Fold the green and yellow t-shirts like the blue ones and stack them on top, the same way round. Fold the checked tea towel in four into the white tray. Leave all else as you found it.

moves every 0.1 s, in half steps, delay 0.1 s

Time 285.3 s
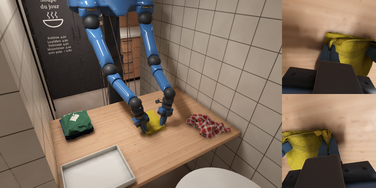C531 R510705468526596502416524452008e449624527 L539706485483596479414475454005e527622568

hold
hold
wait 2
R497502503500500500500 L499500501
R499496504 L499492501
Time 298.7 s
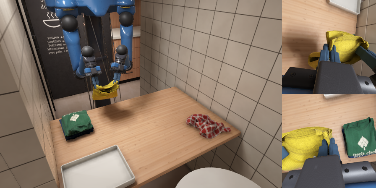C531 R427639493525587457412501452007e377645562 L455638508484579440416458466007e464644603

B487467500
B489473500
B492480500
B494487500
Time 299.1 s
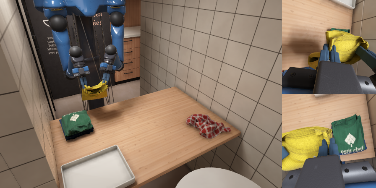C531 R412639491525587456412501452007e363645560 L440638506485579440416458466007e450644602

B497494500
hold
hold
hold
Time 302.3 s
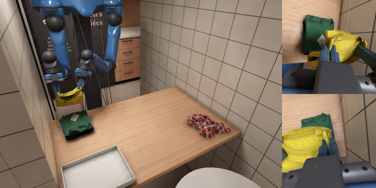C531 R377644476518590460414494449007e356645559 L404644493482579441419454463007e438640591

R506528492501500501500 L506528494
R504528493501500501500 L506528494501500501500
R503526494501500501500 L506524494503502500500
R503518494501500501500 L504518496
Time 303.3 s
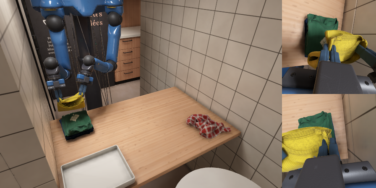C531 R379652474518591461414495449007e356645561 L406652491481580443420454462007e440641592

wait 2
R500506497501500501500 L501506499501500501500
R502514493 L504514496503500500500
R504520490503500503500 L507520493506500500500
R504524487504500504500 L509524489506500500500
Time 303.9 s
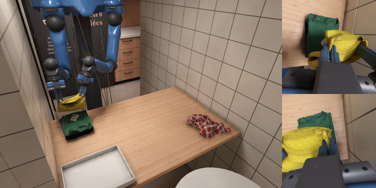C531 R379655473517591463414495448007e357645560 L406655490481581445420455461007e440640591

R506526486504500504500 L510526487507500502500
R507526485506500503500 L512526486507502502500
R510526482507500504500 L512526483506502503500
R512528478507500504500 L513528479507502504500
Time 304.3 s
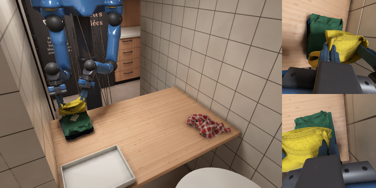C531 R381661469514593468415495448007e357645557 L409661486479583449420455460007e441640589

R512528478507500504500 L513530479508502503500
R512528478508500506500 L516530479508502503500
R513530479508500506500 L515530478508502506500
R513530479508500506500 L515532478508502506500
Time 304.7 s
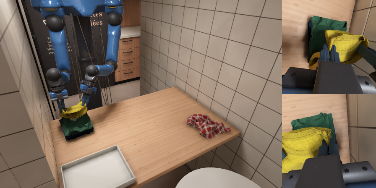C531 R384667464511596474415496448007e359644551 L411667481475586455421455458007e442638584

R512532478508500506500 L515534480510502504500
R512534478508500506500 L515532480510504504500
R510532479510500507500 L512532480511504506500
R510532482510500507500 L513532482511502506500
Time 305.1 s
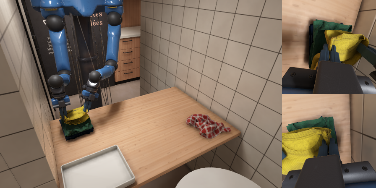C531 R387675460507598481415496448007e362642544 L414675477471588462422455456007e443634577

R510530485508500506500 L512530483510502504500
R509526486508502506500 L510530487510502504500
R507526487508502506500 L509528489510502504500
R506526489508500506500 L507528490510504504500
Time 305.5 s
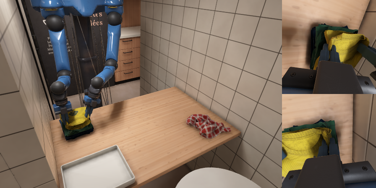C531 R389682456502599488415496448007e364640538 L416682473467589469423456454007e444631571

R506526489508500506500 L509526492508504503500
R504522490507500504500 L509522492507502504500
R504516493506500503500 L506518494506502503500
R501510496 L503512497504502501500
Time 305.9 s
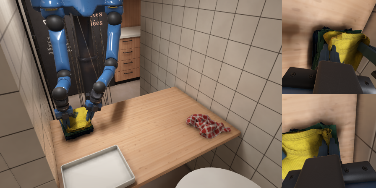C531 R390687454499600495415497448007e366638533 L418687471463590475423456453007e445627565

R501504499501500501500
hold
hold
hold
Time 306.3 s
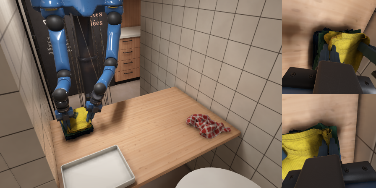C531 R390687454499600495415497448007e367637532 L418687471463590476423456453007e445626565

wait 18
R497500500499500501521 L501500501500500500525
R496500499 L504500501
R496498499 L506500503
R494498497 L507498504
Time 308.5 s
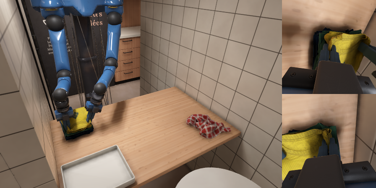C531 R390687454499600495415496448013e366637533 L418687471463590476423456453007e445627565

R493498496499498504500 L508498506
R494500497 L510498504
R494498497499500501500 L510498504
R493498498499502501500 L510498504
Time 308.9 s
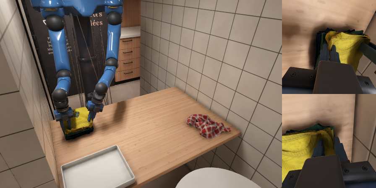C531 R388687453497600494415494447028e366637532 L420687472463590476423456453019e446628566

R493498498 L510498507
R494498497500500503500 L511496509
R494494497499500504500 L513496507
R494492497 L515496507
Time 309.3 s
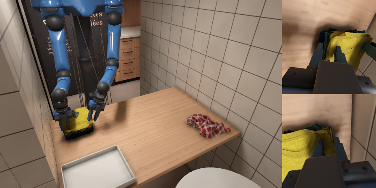C531 R387686452495600494415492448028e366637532 L423687474463590476423456453032e447629568

R496490499499500501500 L518494510
R496486499 L518492510
R497482500 L517488512
R499476501 L514482512
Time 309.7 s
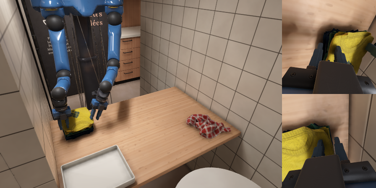C531 R386684452494600493415491448028e366637532 L427685476463590476423456453032e449631570

R501468504497500500500 L514472512
R503460506496500499500 L515466513
R503456509496500499500 L517464517
R503454509494498497500 L519466520
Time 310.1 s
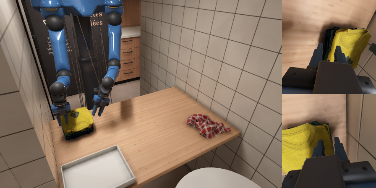C531 R387675453495599490415491448028e366637533 L430678479463590476423456453032e450632573

R504458513494498497500 L531472529500500497500
R505462520493500496500 L543476542502500493500
R508462534492502494500 L556476555502500487500
R512462547490502493500 L567478564502500484500
